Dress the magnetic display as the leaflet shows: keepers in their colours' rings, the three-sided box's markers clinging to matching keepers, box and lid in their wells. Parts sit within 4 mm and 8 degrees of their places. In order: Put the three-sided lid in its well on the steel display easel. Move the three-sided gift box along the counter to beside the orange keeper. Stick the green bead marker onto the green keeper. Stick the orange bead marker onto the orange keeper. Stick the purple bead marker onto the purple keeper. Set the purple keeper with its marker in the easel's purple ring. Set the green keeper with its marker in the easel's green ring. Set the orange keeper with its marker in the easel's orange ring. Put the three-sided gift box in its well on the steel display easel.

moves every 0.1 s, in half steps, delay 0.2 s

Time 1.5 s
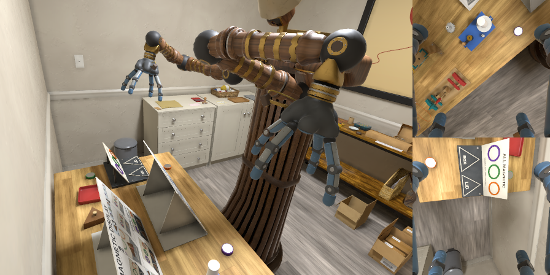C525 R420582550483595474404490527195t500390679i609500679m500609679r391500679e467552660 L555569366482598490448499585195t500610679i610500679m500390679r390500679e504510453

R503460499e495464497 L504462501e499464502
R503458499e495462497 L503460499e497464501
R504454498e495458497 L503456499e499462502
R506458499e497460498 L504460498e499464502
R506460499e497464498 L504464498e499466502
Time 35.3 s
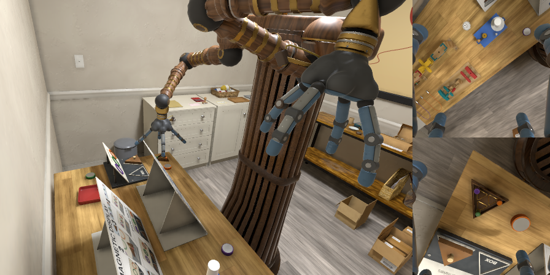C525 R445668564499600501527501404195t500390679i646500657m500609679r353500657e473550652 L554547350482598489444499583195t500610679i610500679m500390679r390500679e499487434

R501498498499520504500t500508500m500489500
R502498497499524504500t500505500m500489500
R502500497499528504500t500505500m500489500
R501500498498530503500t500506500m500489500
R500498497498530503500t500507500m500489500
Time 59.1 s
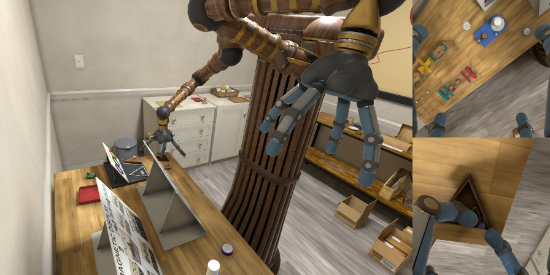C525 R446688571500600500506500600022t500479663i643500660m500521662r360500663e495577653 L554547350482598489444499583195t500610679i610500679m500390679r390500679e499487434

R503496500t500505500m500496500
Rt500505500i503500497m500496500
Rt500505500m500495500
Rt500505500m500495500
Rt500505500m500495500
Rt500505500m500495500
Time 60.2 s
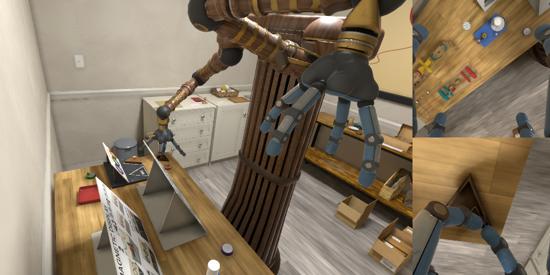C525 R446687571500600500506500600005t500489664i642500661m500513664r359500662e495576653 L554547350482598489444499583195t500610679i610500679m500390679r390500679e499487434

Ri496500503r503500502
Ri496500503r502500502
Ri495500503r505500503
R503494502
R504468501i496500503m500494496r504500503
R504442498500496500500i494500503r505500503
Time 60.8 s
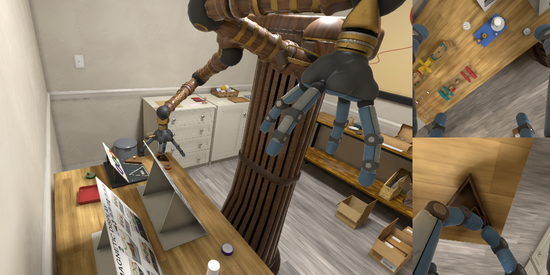C525 R446687571500600500506500600005t500489664i633500668m500513664r367500668e496576653 L554547350482598489444499583195t500610679i610500679m500390679r390500679e499487434

R508438489500478500500
R513452482500458500500i497500501r502500501e455452504
R513470475500448500500i499500501r502500501e442452497
R515482474500444500500
R516486475500444500500
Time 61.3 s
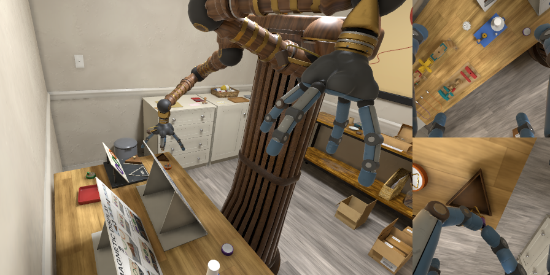C525 R448675569500600500490500599005t500489664i627500671m500513664r372500671e492568656 L554547350482598489444499583195t500610679i610500679m500390679r390500679e499487434

R517486478500444500500
R518486476500444500500e444462481
R518486476500444500500e441458479
R516486475500444500500
R516486475498446499500
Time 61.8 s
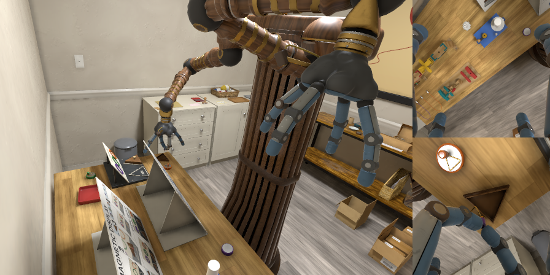C525 R452671561499600501436499577005t500489664i626500672m500513664r373500672e475555652 L554547350482598489444499583195t500610679i610500679m500390679r390500679e499487434

R515486476501446498500
R516486475500444500500e443464465
R520486470498444499500e445464464
R526488465498446499500e447474458
R538488446497446500500e442488447
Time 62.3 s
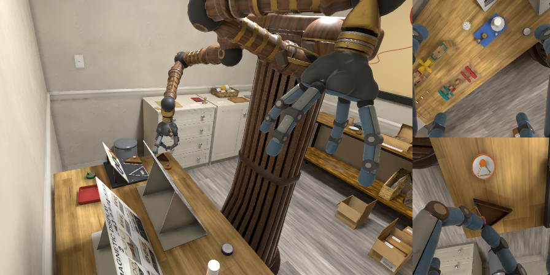C525 R455668555499600500406499533005t500489664i626500672m500513664r374500672e461546644 L554547350482598489444499583195t500610679i610500679m500390679r390500679e499487435

R550488425496446499500e436502435
R560488410493448500500e437518423
R566490402490454500500e443532415
R570492400490462500500
R570492400490468500500
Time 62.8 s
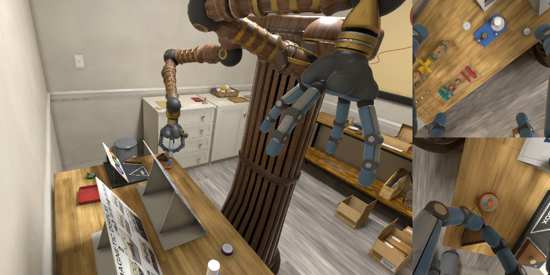C525 R467665536500600495401499483005t500489664i626500672m500513664r374500672e445548626 L554547349482598489444499583195t500610679i610500679m500390679r390500679e499487435

R568492399487474500500e468556409
R568492396486480502500
R566494397486484502500
R568494399486488502500e492570410
R566494397484492501500e500568410
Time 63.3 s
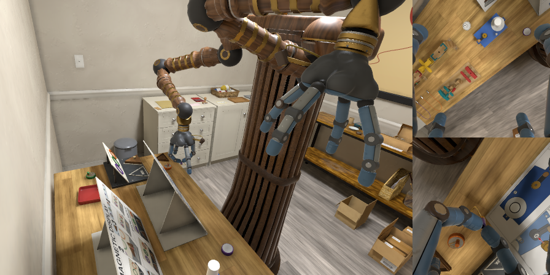C525 R485663507501599485409495459005t500489664i626500672m500513664r374500672e437565602 L554547350482598489444499583195t500610679i610500679m500390679r390500679e499487435

R566494397484494501500e508570409
R565496396483496502500e515570409
R565496396486498502500
R564496398489498502500
R560498395489500502500e532558397
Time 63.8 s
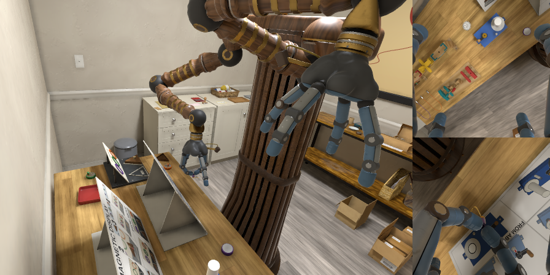C525 R502662478501596473412488454005t500489664i626500672m500513664r374500672e439584576 L554547349482598489444499583195t500610679i610500679m500390679r390500679e499487435

R560500393e535548389
R557500393497500500500e540542383
R554502393502500501500e545534379
R549504394504500501500e551528381
R544504401510502500500e561528391
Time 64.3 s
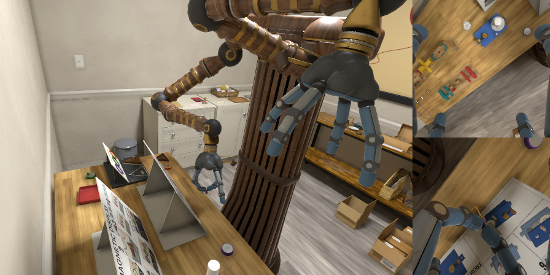C525 R517662452501595469412486454005t500489664i626500672m500513664r374500672e447596551 L554547349482598489444499583195t500610679i610500679m500390679r390500679e499487435

R538504409513502500500
R533506412514502501500
R528506411514504501500
R527506413517504500500
R529514414519502502500
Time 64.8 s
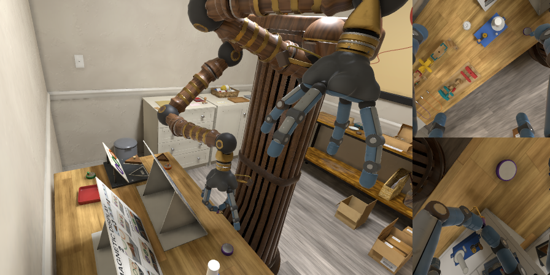C525 R528664425500598480412491454005t500489664i626500672m500513664r374500672e463601520 L554547349482598489444499583195t500610679i610500679m500390679r390500679e499487435

R529524414517502500500
R526532425514502501500
R513538452507502500500
R504536481
R498520496
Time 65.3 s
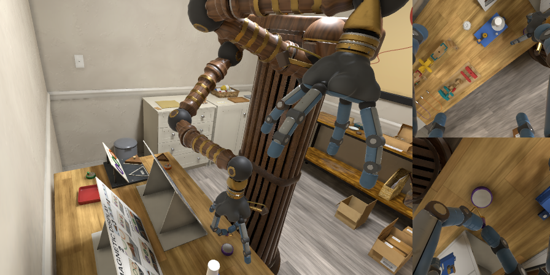C525 R537671402499600500411499455005t500489664i626500672m500513664r374500672e483594489 L554547349482598489444499583195t500610679i610500679m500390679r390500679e499487435

R496504502497500500500
hold
hold
hold
hold
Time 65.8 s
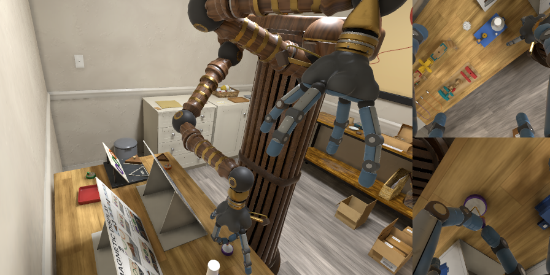C525 R537676400499600500410499456005t500489664i626500672m500513664r374500672e484595489 L554547349482598489444499583195t500610679i610500679m500390679r390500679e499487435

hold
R501498506
hold
hold
hold
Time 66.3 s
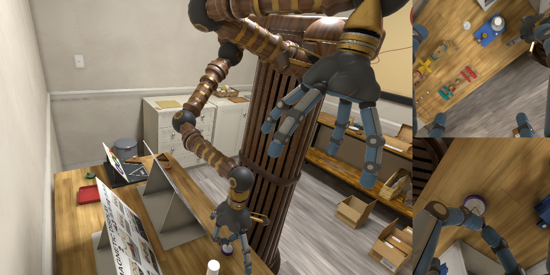C525 R537676400499600500410499456005t500489664i626500672m500513664r374500672e484595490 L554547349482598489444499583195t500610679i610500679m500390679r390500679e499487435

R500512507501500498500
R497528510e502504504
R497532510e503504502
R498526506500502500500
R499520504
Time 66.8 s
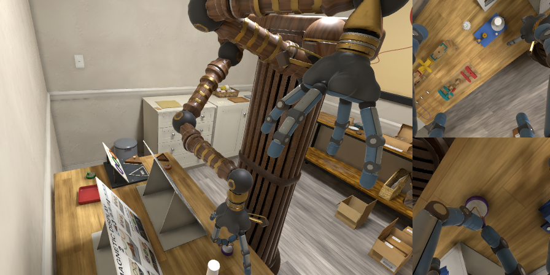C525 R537679401500600500410500456005t500489664i626500672m500513664r374500672e484596490 L554547349482598489444499583195t500610679i610500679m500390679r390500679e499487435

R500514503
R500508503
hold
hold
Rt500502499m500497498
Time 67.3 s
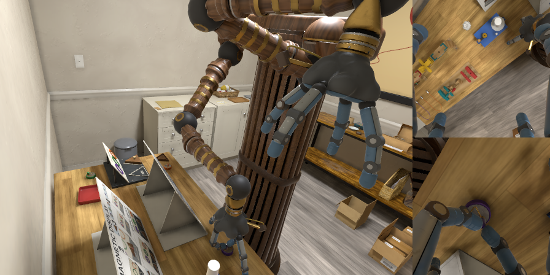C525 R537684402500600500410500456005t500489664i626500672m500513664r374500672e485598491 L554547349482598489444499583195t500610679i610500679m500390679r390500679e499487435

Rt500499500m500499500
Rm500501500
Rt500498500m500502500
Rt500497500m500503500
Rt500495500i502500499m500504500r498500499
Rt500492500i511500493m500507500r489500493
Ri515500490m500505500r486500490
Ri514500490r487500490
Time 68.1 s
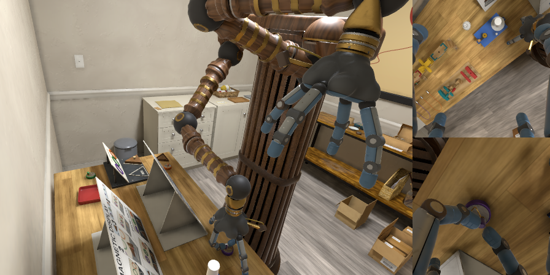C525 R537684402500600500410500456016t500483664i630500670m500518663r370500670e485598491 L554547349482598489444499583195t500610679i610500679m500390679r390500679e499487435

Rt500499499i509500493r491500493
Ri505500496r494500495
R500496503i503500497
hold
Ri503500497r499500499
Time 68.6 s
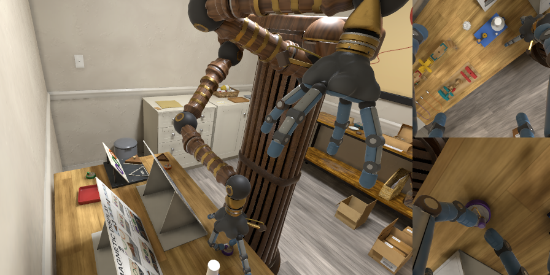C525 R537684402500600500410500456022t500479663i644500659m500521663r355500659e485598491 L554547349482598489444499583195t500610679i610500679m500390679r390500679e499487435

R500484503m500500499
R500456503
R511438506499498502500
R531436508498496506500e496478479
R522446507
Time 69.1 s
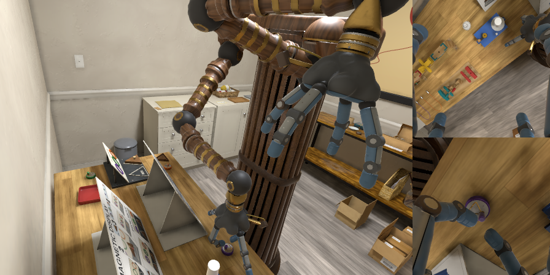C525 R537676402500600500410500456022t500479663i643500660m500521663r354500658e483596491 L554547349482598489444499583195t500610679i610500679m500390679r390500679e499487435

R490460500501502498500
R472476497503504492500
R481490498
R494498501
hold
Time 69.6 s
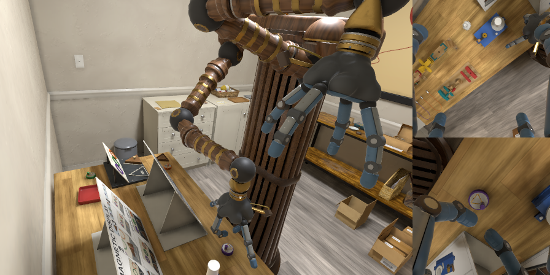C525 R537667402501600500410501456022t500479663i644500660m500521662r354500657e481593490 L554547349482598489444499583195t500610679i610500679m500390679r390500679e499487435

hold
Rt500497503i502500498m500504503r501500501
Rt500478514i493500505m500522514r510500508
Rt500451519i482500512m500548519r523500515
R499498504t500434514i473500515m500569514r530500518
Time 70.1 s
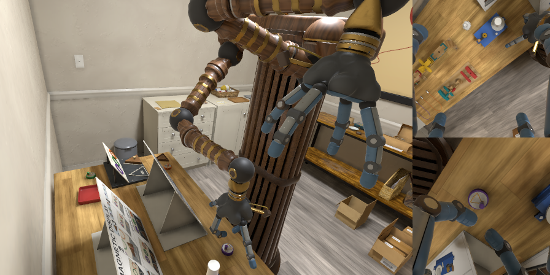C525 R537667402501600501410501456036t500472669i640500663m500528668r357500660e481593490 L554547349482598489444499583195t500610679i610500679m500390679r390500679e499487435

Rt500443503i482500509m500562503r525500513
Rt500461496i488500504m500541496r515500507
Ri494500501m500520496
Rm500508498
Rt500498499
